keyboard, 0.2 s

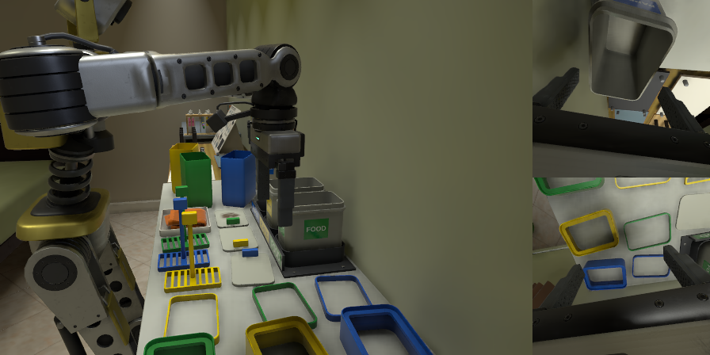R 11 205 567, 0 100 0, -26 0 96, 110. L -3 271 1494, -1 94 34, -100 0 -3, 110. Base. Camera 457, 0 27 96, 100 0 0

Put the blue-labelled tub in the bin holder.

L> f25
